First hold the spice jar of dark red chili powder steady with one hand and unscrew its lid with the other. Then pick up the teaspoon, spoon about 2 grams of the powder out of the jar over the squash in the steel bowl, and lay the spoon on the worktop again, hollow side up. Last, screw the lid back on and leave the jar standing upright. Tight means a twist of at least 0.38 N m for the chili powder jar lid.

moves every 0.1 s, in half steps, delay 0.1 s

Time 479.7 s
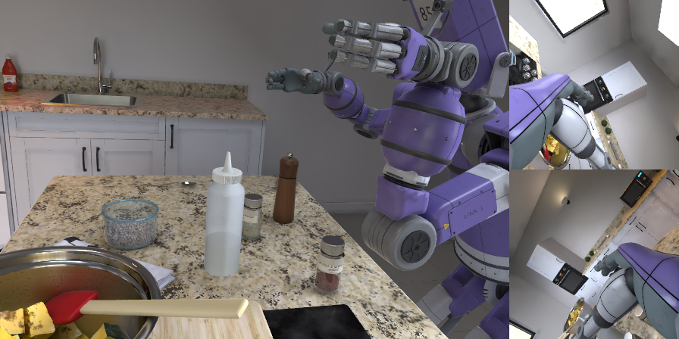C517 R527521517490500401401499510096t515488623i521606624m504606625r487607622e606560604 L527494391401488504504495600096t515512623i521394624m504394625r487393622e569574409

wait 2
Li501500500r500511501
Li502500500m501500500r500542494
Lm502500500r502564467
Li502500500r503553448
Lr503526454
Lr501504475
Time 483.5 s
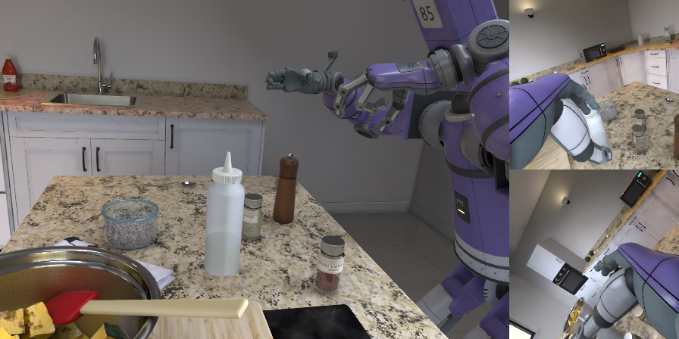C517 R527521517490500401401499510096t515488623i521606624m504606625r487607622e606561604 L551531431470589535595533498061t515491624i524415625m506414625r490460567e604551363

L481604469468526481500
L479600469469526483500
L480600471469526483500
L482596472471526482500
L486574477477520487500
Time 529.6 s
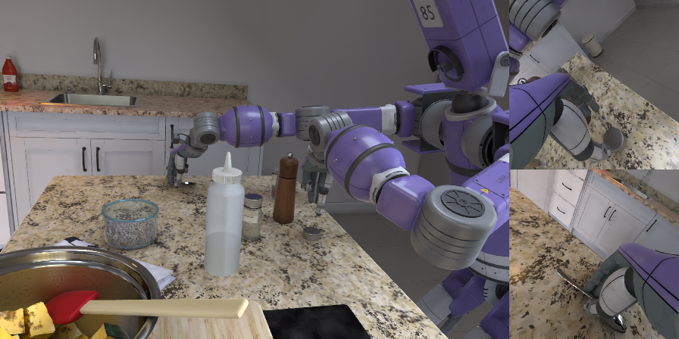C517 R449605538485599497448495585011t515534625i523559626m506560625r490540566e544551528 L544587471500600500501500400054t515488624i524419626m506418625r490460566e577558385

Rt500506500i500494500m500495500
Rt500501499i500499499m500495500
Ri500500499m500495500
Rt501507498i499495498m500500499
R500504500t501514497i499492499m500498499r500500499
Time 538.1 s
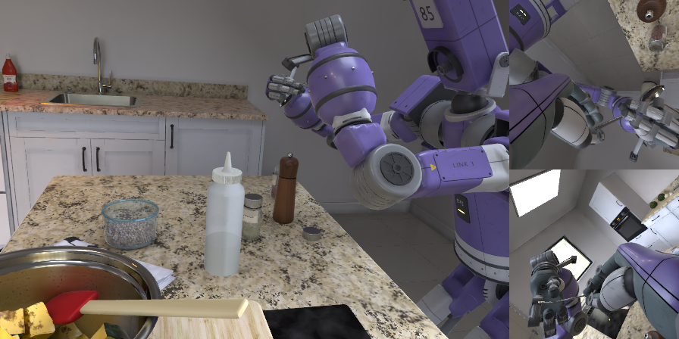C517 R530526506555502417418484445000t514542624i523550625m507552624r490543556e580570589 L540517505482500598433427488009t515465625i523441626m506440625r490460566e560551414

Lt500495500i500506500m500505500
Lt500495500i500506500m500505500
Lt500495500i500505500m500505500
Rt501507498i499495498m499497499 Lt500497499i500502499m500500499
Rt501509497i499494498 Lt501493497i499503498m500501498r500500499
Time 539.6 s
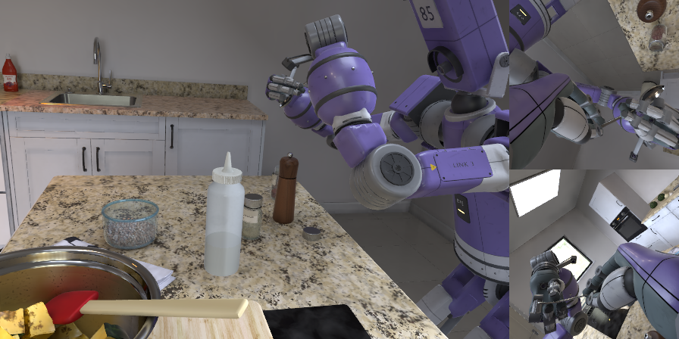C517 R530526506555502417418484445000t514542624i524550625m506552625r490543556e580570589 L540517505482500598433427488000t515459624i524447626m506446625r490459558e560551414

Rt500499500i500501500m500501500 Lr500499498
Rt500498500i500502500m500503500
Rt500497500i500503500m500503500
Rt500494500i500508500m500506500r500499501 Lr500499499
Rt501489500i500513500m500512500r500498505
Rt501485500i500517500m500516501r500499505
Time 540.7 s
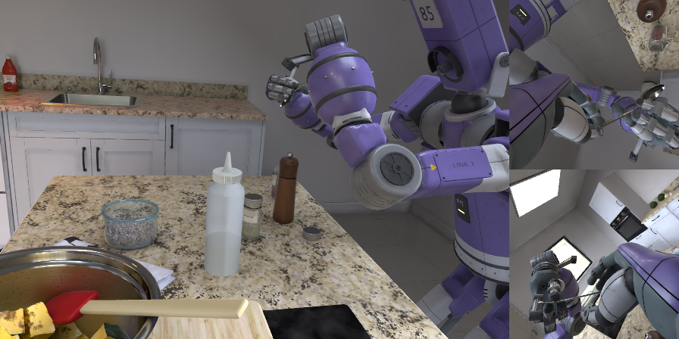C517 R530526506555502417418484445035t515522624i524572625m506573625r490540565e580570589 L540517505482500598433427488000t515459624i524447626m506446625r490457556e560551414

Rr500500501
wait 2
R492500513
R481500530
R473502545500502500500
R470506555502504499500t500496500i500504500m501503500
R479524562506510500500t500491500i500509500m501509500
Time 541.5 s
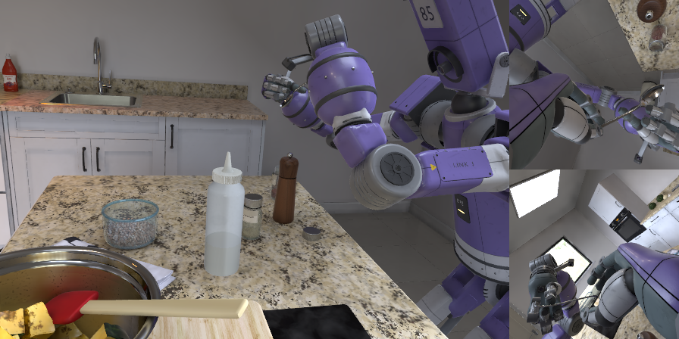C517 R527527512555502416418484446036t515522624i524572625m506573625r490540566e580569589 L540517505482500598433427488000t515459624i524447626m506446625r490457556e560551414

R493542566510518499500t500486500i500514500m500514500
R506560568514524497500t500487500i500513500m500513500e570506537
R516572566516526499500e579524528
R517580562518528498500m500503500e584524524
R517582556520530497500e586518522
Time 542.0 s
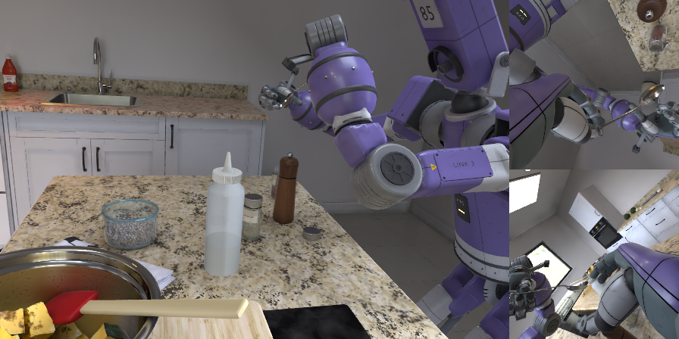C517 R525539529540510409409490459066t515507624i524587625m506588625r490540566e594570596 L541517505482500598433427488000t515459624i524447626m506446625r490457556e560550414

R515572544518526498500
R512564534514522497500
R508562529514520497500
R509572527515522499500
R508582523516528499500
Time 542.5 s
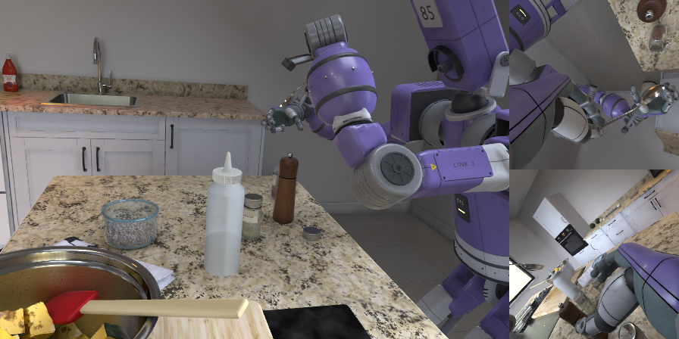C517 R528559540518524404402497481068t515506624i524588625m506588625r490540566e612576599 L540517505482500598433427488000t515459624i524447626m506446625r490457556e560551414

R508592518520532497500
R507592515520530497500
R505584509516528497500e554510492
R504568505514522497500
R503546503510514499500
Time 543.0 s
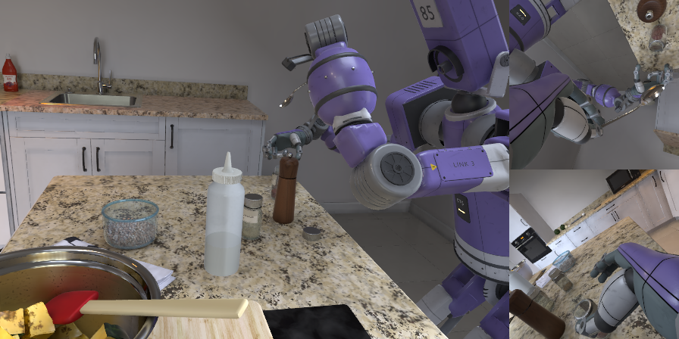C517 R529582545493538408400500508068t515506624i524588625m506588625r490540566e629582596 L540517505482500598433427488000t515459624i524447626m506446625r490457556e560551414

R500522500
R500508500502502499500
hold
hold
R498508488
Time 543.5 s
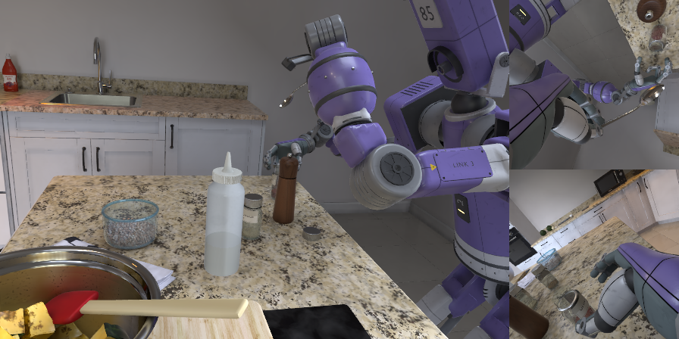C517 R529588546487543410401500514068t515506624i524588625m506588625r490540566e632583595 L540517505482500598433427488000t515459624i524447626m506446625r490457556e560551414

R496520476
R494530464
R494536458t500505500i500496500m500497500 Lt500491497m500503499
R493532456i500497500m500498500
R495524461t501516499i499492500m500493499r500500498
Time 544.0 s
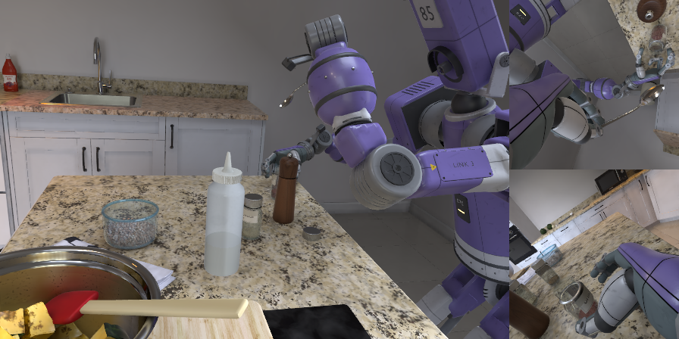C517 R528594539487543410401500514067t515506624i524588625m506588625r490540566e630584595 L540517505482500598433427488000t515459624i524447626m506446625r490457556e560551414

R495516466t500502500i500498500m500497500r500499500
R497510472t500510499i500494500m500495499r500500499
Rt500494500i500501500m500500501r500500501
R501502496
R500500500t500493501
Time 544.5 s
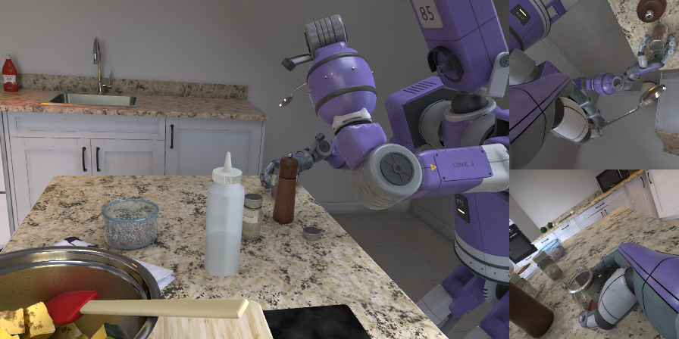C517 R527598531487543410401500514049t515517624i524581625m506582625r490540565e628585594 L540517505482500598433427488000t515459624i523447626m506446625r490457556e560551414

R500500500500498500500m500501500
hold
hold
Rt500503500i500497500m500497500
Rt500505500i500495500m500495500
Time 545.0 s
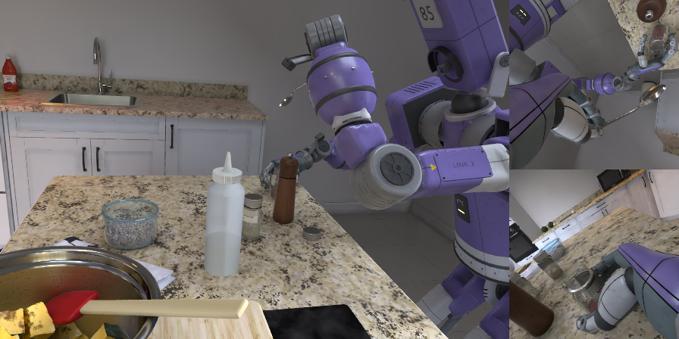C517 R527598531488543410401500513058t515510625i523583625m506583626r490540566e627585594 L540517505482500598433427488000t515459624i523447626m506446625r490457556e560551414

Rt500505500i500495500m500495500
Rt500505500i500495500m500495500
Rt500504500i500495500m500495500
Rt500504500m500494500
Rt500499500i500496500m500494500
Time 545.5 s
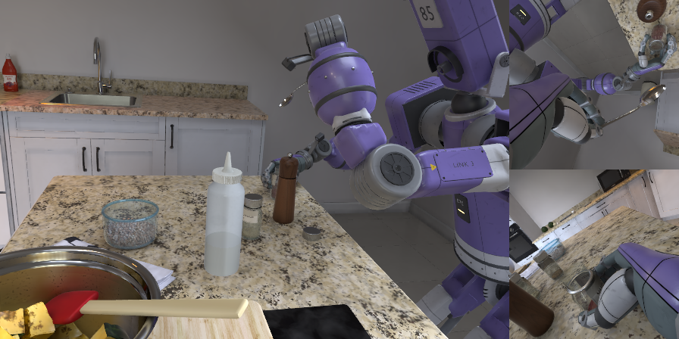C517 R527598531488543410401500513045t515516625i523576625m506576626r490540566e627585594 L540517505482500598433427488000t515459624i523447626m506446625r490457556e560551414

Rt500507499m500496499
Rt502526494i499490498m500490496r500500498
Rt504542486i499483496m499483493r500500497
Rt504545483i498480494m499480492
Rt504544483i498477494m499477492r500500497
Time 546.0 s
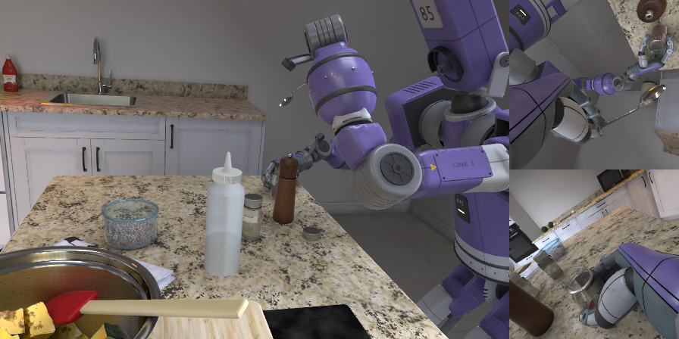C517 R527598531488543410401500513040t515519624i524574625m506574625r490540564e627585594 L540517505482500598433427488000t515459624i523447626m506446625r490457556e560551414

Rm499476491r500500497
Rt504540485i498479494m499478492
Rt503533490i498483496m500482494r500500497
R500498500t503531491i498484496
R500484500m500483494r500501497
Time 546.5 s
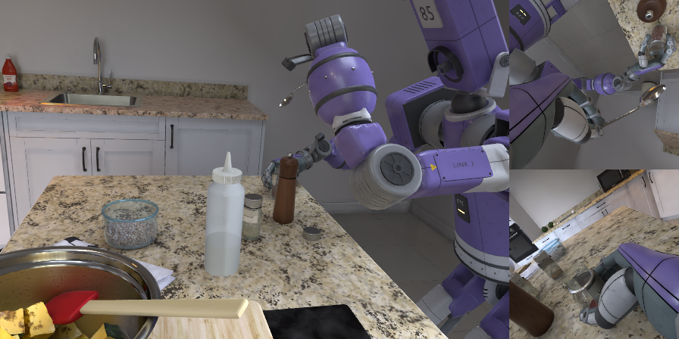C517 R527598531488543410401500513040t515519624i523573625m506574625r490540560e627585594 L540517505482500598433427488000t515459624i523447626m506446625r490457556e560551414

R498464501500502500500
R497444499
R497432497497500503500t503534490i499483496m499482494r500501498
R494424487494500513500t504538487i499481495m499480493 L502496499499498503500
R488424477492502520500t504542484i498478494m499478492r500501499 L506494500498496505500
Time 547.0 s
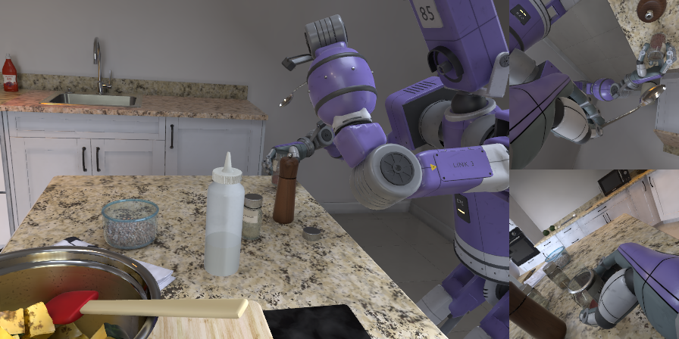C517 R526586530487541410401498514040t515519624i523573625m506574625r490542556e626581597 L540517505482500598433427488000t515459624i523447626m506446625r490457556e560551414

R481422464488504527500t505544482m499477491r500501500 L511490501497494510500
R474420456484504535500t505543483i498478493 L513488500496494512500
R474424454484504539500 L517484501493492517500
R476428453482504540500 L522484501492490520500
R478434455482504540500 L522488503493490522500
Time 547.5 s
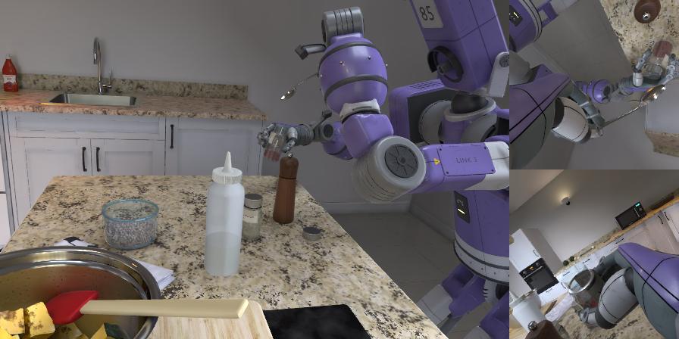C517 R519565520474525407406472519039t515519624i524573625m506574625r490543556e618584595 L544514505476502597443419487000t515459624i523447626m506446625r490457556e560547413

R479442458483502537500 L520494502494490519500
R484452465486502532500 L518498502495492516500
R488462470488502525500 L514502504494494513500
R488468472488504525500 L514506504494494513500
R488468470489504529500 L515508506496494512500t501492497m499504497
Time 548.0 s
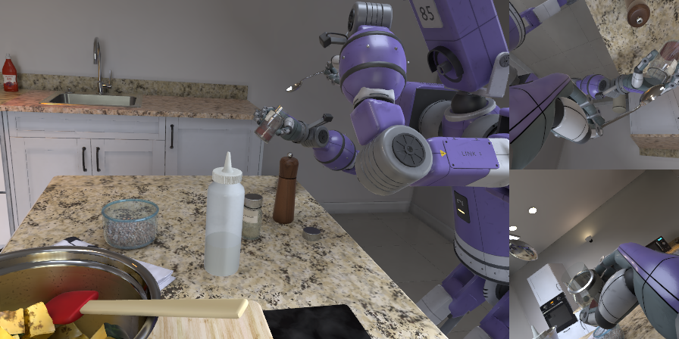C517 R515550510468504405418448526039t515519624i524573625m506574625r490543556e607596584 L548513506468503595457411488000t515459624i523447626m506446625r490457556e561542410

R488466466486504532500 L517514507494492515500
R488468464483504537500 L518522511494490519500
R488472466483504537500 L521528512492490520500
R489476468485504537500 L521532512492490520500i499506497m500503499
R492478469485502537500 L519530513493490517500
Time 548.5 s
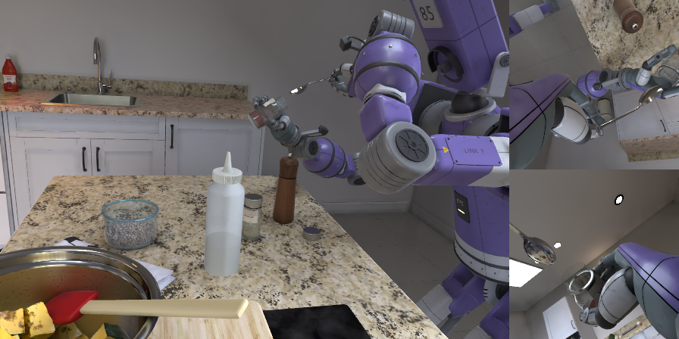C517 R511541501467480408440429537039t515519624i524573625m506574625r490543556e596596579 L552519508460502591473404490000t515459624i523447626m506447624r490457556e561540409

R494482470486502532500 L514526510496492512500e501492497
R496488476488502525500 L511520507497496510500
R497492484493502517500 L508512504498498507500
hold
L501502502498500501500
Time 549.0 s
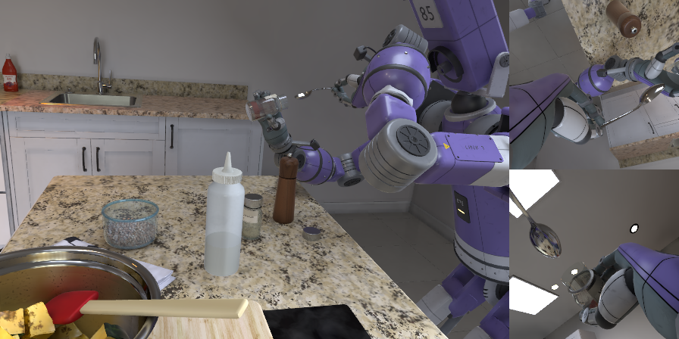C517 R510537495472464411459421545039t515519624i524573625m506574625r490543556e585596572 L555524510455500589483402492000t515459624i524447625m506447625r490457556e561539409

L500500500
hold
hold
L492506496494502502500
Rt506543483 L485514493490506501500
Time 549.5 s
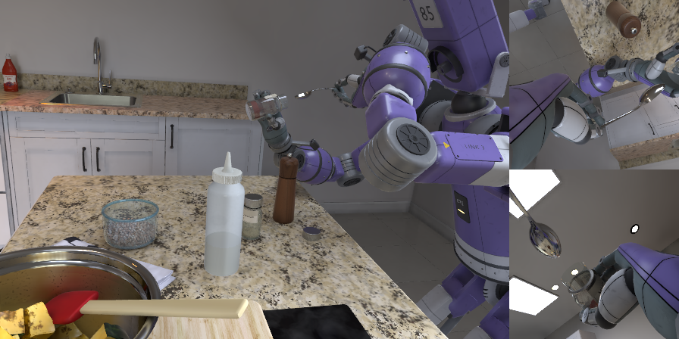C517 R510537495472464411459421545039t515519624i524573625m506574625r490543556e585595572 L555524510455501589483402493000t515459624i524447625m506447625r490457556e561539409

L475516489490508501500
L468516488492506501500
L463514485496502499500
L461512484499500496500
L459510484501500496500
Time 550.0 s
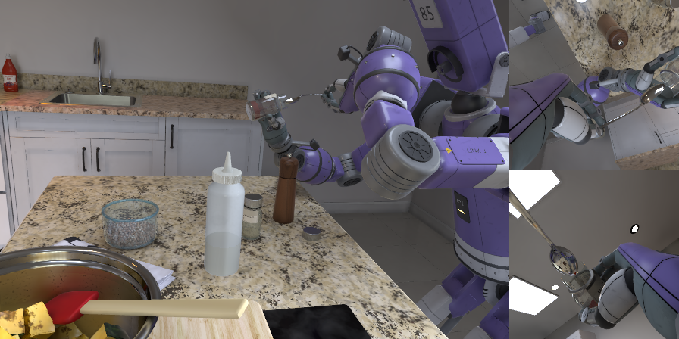C517 R510537495472464411458421545039t516519624i524573625m506574625r490543556e585595572 L548528507459507591483401500000t515459624i524447625m506447625r490457556e562541406

L459508484502500495500
L463502485504498488500
L466496488507498483500
L469494489508500480500
L471496489508500480500
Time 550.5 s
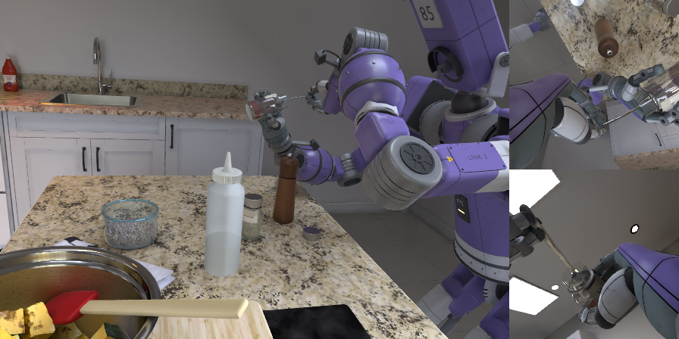C517 R510537495472464411459421545039t516519624i524573625m506574625r490543556e585595572 L538529503459508591473404497000t515459624i524447625m506447625r490457556e563545405

L471496489507500483500
L471498489504500488500
L471500489504500492500
L475502489
L485506494498498505500
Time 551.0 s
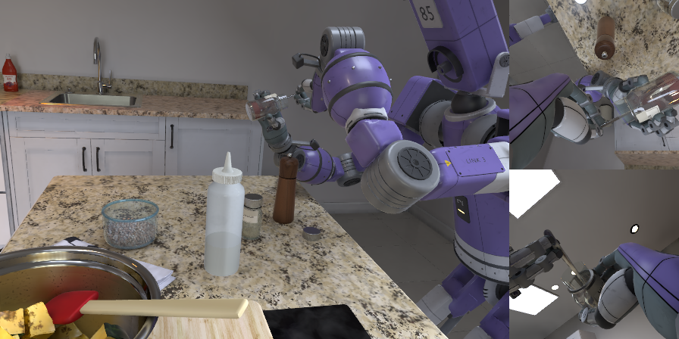C517 R510537495472464411458421545039t516519624i524573625m506574625r490543556e585595572 L530529500461509592461408492000t515459624i524447625m506447625r490457556e563547405

L496508499494498515500
R502498499i497477493 L503508501493500522500
L504510501491500522500
L504512501491500522500
L505510502493500522500
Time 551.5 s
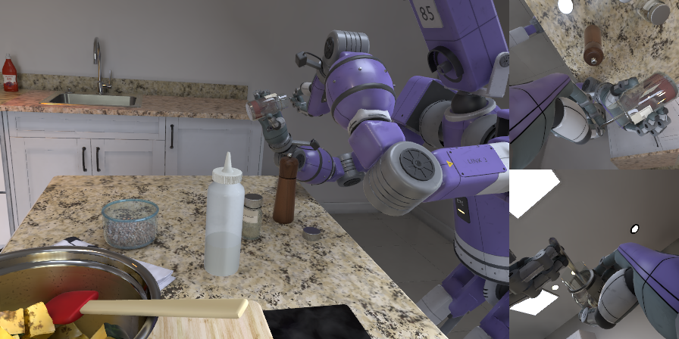C517 R510537495472464411459421545039t516519624i523573625m506574625r490543556e585596572 L529531500459508591475403498000t515459624i524447625m506447624r490457556e563547404

L507508502492500520500
L511506502494500515500
L519502506
L525498511501500497500
L530494513
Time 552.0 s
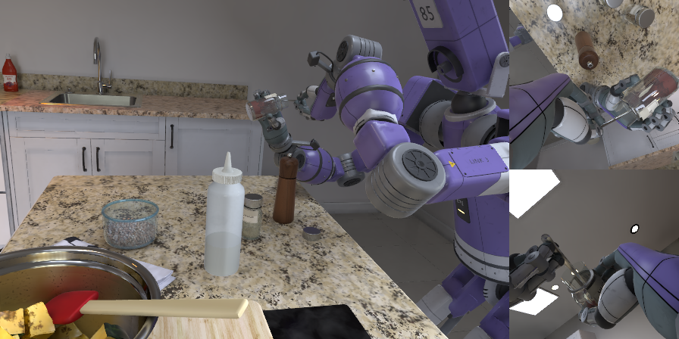C517 R510537495472464411458421545039t516519624i523573625m506573625r490543556e585596572 L532532501458507591488401502000t515459624i524447625m506447624r490457556e564548403

R500500500 L532494512501500496500
L534492514
L536490513501502497500
Rt503544483m500478492 L539488514
L539490514
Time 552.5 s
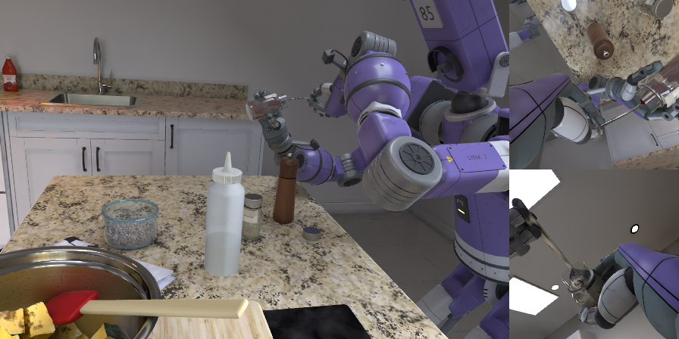C517 R510537495472464411459421545039t516519624i523573625m506573625r490543556e585596572 L541530504459507591485401501000t515459624i524447625m506447625r490457556e563545405

L537490515
L536490513
L537488515
L537490515
L534490514
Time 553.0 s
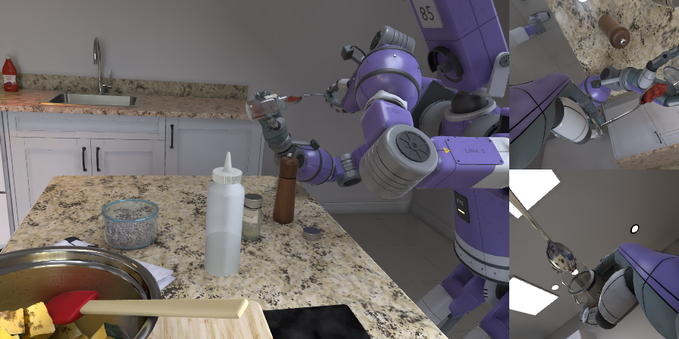C517 R510537495472464411459421545039t514519624i524573625m507574625r490543556e585596572 L551527508459507591484401501000t515459624i524447625m506447625r490457556e562541408

L529492509
L517496507
hold
Rt506543483 L500500500
hold
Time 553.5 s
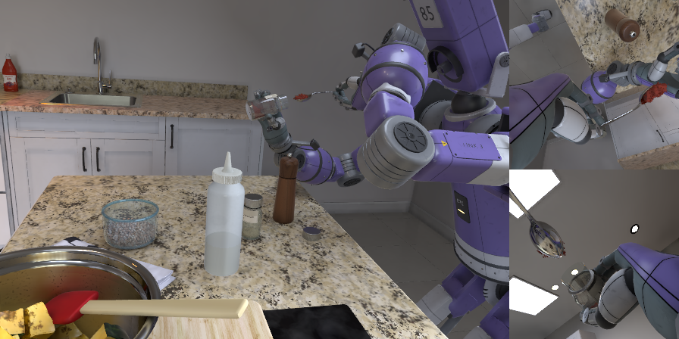C517 R510537495472464411458421545039t514519624i524573625m507574625r490543556e585596572 L556526510459507591484401501000t515459624i524447625m506447625r490457556e561538410

hold
hold
hold
hold
hold
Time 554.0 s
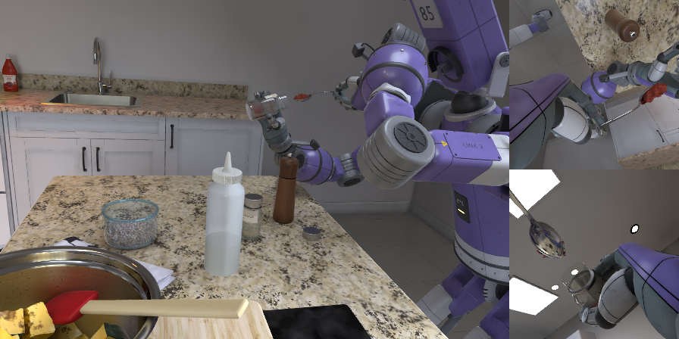C517 R510537495472464411458421545039t515519624i524573625m507574625r490543556e585596572 L556526510459507591484401501000t515459624i524447625m506447625r490457556e561539410

L494500483500494500500
R504498501501500497500 L487502462500490500500
R507496502502500493500 L479502438501486502500
R508496504503500490500 L474502424501484502500
R510496505504500488500 L472502417501480502500
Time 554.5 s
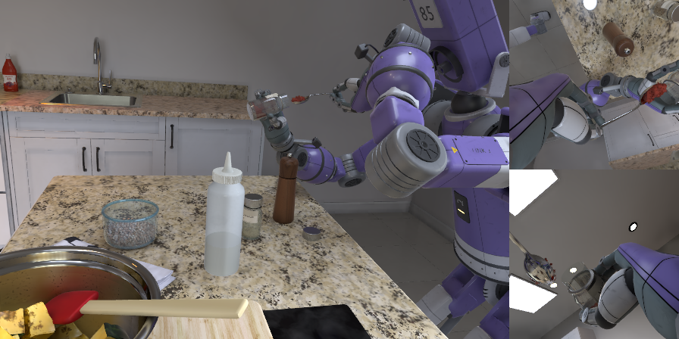C517 R511537495471466411456422544039t515519624i524573625m507574625r490543556e586596572 L552526500452507587485401499000t515459624i524447625m506447625r490457556e563540404

R513496506505500484500 L470504413500480500500
R513494506507500483500 L470504413500480500500
R515494506507500483500 L471504415501480502500e548512435
R515494506507500483500 L469502415501480502500
R515494506505500484500 L470502417503480501500
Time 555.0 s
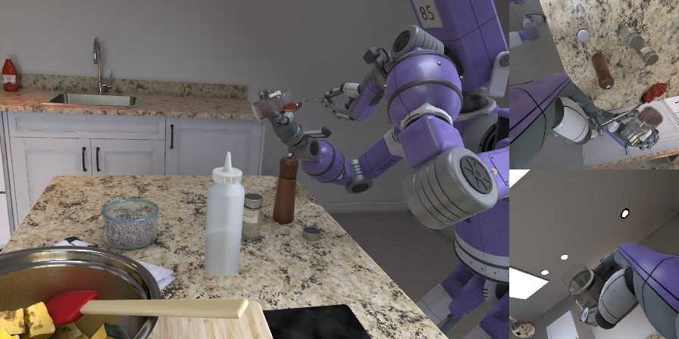C517 R514536497466476409444427540039t515519624i524573625m507574625r490543556e593600572 L544527477437505577486401496000t515459624i524447625m506447625r490457556e574544386

R513496506506500485500 L469504415502480499500
R509498508507500483500 L469504415500480500500t500491497i498506498
R507500508507500483500t506544482 L467504416500478500500
R505502509507500483500 L466504419501478502500
R505504509507500483500 L462506418501478502500
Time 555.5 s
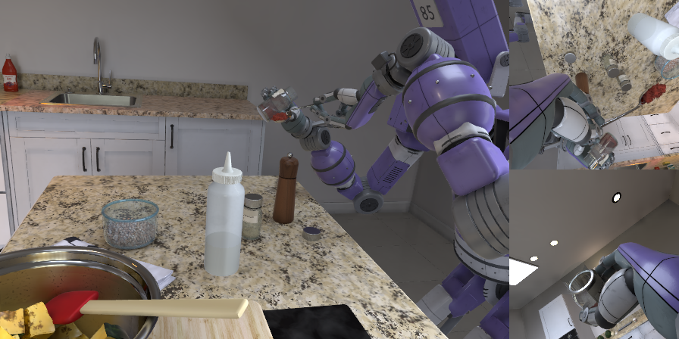C517 R517536499463486408434434536039t516519624i524573625m507574625r490543556e598611556 L535528454424504565488401492000t514459624i523447625m506447625r490457556e587548373

R503504509507500483500 L460508419501478502500
R501504508507500483500 L459510423501478502500
R499504509505500484500 L455510423501476502500
R499506509504500486500 L453510425503476501500
R498506507504500488500 L451512426503476501500
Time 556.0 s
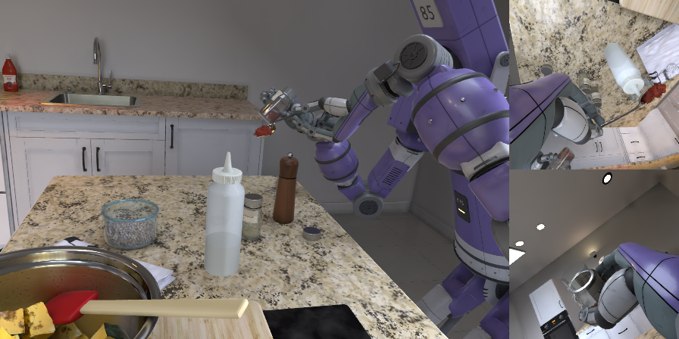C517 R517538501462497407424444533039t516519624i524573625m507574625r490543556e598612552 L523531433412503548491401489000t514459624i523447625m506447625r490457556e597550367

R498506507505500490500 L450514426500476500500
R498506507505500490500 L450514428500476500500
R494508508506500487500 L448514429501476502500
R492510509506500485500 L449514431501478502500
R491514511507500483500 L446514430501476502500
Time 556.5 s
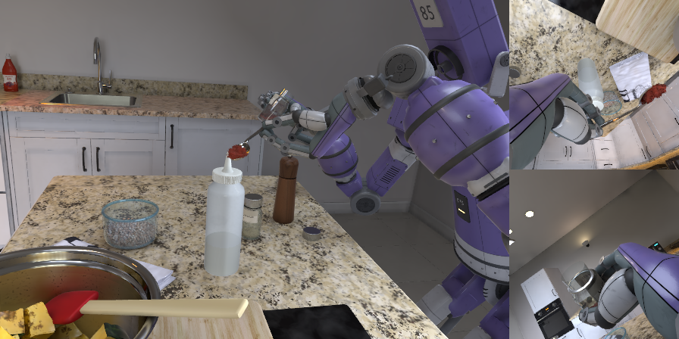C517 R516540503462506407418451530039t516519624i524573625m507574625r490543556e597611554 L508534413404501528494401486000t514459624i523447625m506447625r490457556e600552365

R491514511507500483500 L445514432501476502500
R489516512507500483500 L442516435501476502500
R487518513507500483500 L440518436503474501500
R486520513507500483500 L437520439503474501500
R484520514507500483500 L434520442501476502500
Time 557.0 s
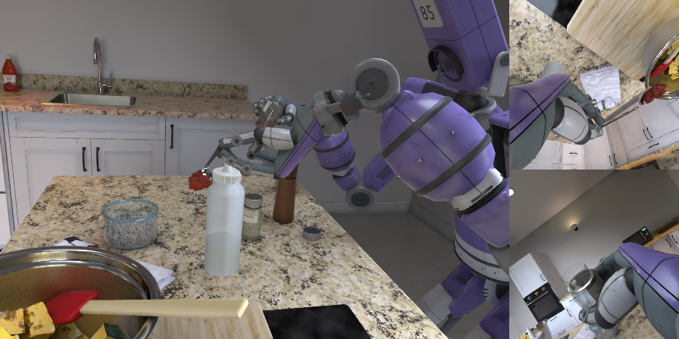C517 R513545506464517408411463528039t516519624i524573625m507574625r490543556e594608559 L493539394400500507498401484000t514459624i523447625m506447625r490457556e597554367

R482522515507500483500 L433522445501476502500
R481522513507500483500 L432522449501474502500
R479524513507500483500e485488511 L428522451501474502500
R480524515507500483500 L429522452503476501500
R480522515507500483500 L429524452503476501500
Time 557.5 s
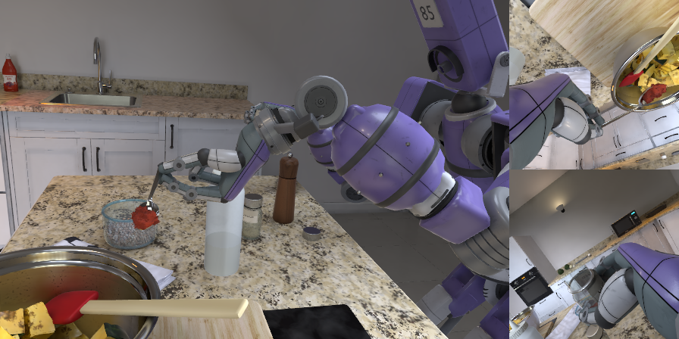C517 R508552510468528409406476526039t516519624i524573625m507574625r490543556e591604563 L474545379401500485503401484000t514459624i523447625m506447625r490457556e586554375

R481520513507500485500 L429524452501474502500
R484518510506502487500 L426522451501474502500
R488516508504502488500 L427522453501476502500
R491512505 L443516464501480502500
R493506504502500495500 L463510477501486502500
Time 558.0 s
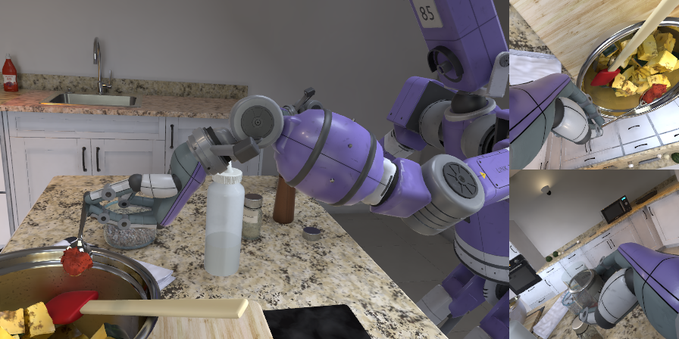C517 R504557513471536411404487526039t516519624i524573625m507574625r490543556e588601567 L455551365407499464507402483000t514459624i523447625m506447625r490457556e572548389

R497502503 L482504489501492502500
hold
hold
hold
hold
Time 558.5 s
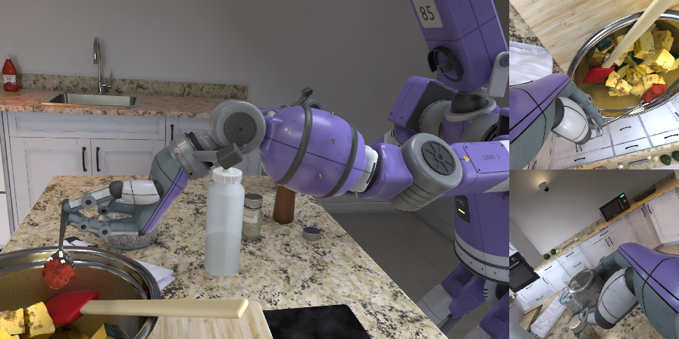C517 R504558514472537411404488525039t516519624i524573625m507574625r490543556e587600568 L452552363409498459509402484000t514459624i523447625m506447625r490457556e566542397

hold
hold
L500498500504500505500
L502494499506500513500
L505492496512500521500
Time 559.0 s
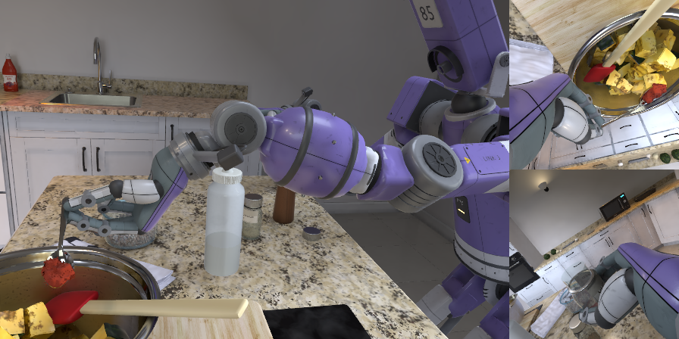C517 R504558514472537411404488525039t516519624i524573625m507574625r490543556e587600568 L452552363409497459512402482000t514459624i523447625m506447625r490457556e567543397

L509490495516500528500
L509488495517502532500
L509486497518502534500
L509488497517500532500
L509490495515500533500
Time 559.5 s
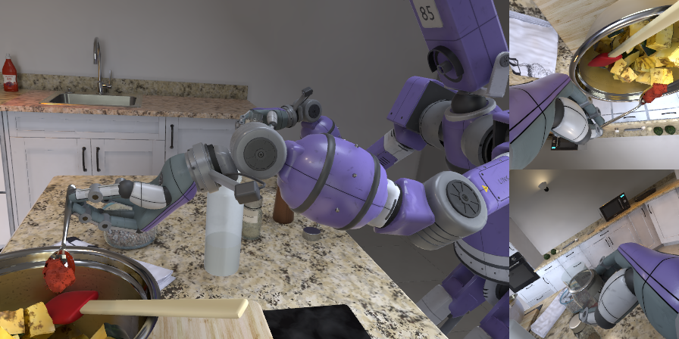C517 R504558513472537411404488525039t516519624i524573625m507574625r490543556e587600568 L454548362412479458536413468000t514459624i523447625m506447625r490457556e573554388

L511490494516500535500
L513490494518500534500
L515490493517500532500
Rt505543483m498477491 L515492493516500535500
L515494493516500535500
